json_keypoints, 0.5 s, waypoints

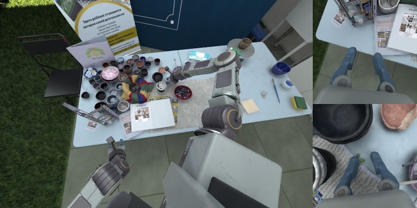R 349 -510 20, 50 -5 -86, 8 -99 11, 24. L 371 49 161, 61 -27 -74, -69 -64 -34, 34. Base. Camera 188 -49 738, 18 -31 -93, -87 -50 0
{"right": {"points": [288.9, -503.4, 123.3, 347.8, -488.2, 17.5, 351.1, -531.6, 22.2]}, "left": {"points": [297.4, 81.8, 250.0, 352.0, 31.6, 151.8, 389.6, 66.2, 170.1]}, "base": [0.0, 0.0, 0.000]}

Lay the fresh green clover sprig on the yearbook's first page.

{"right": {"points": [289.8, -506.2, 123.2, 348.5, -490.3, 17.4, 352.3, -533.7, 22.1]}, "left": {"points": [297.5, 81.8, 250.0, 352.0, 31.7, 151.8, 389.7, 66.2, 170.1]}, "base": [-0.2, 0.1, 0.000]}
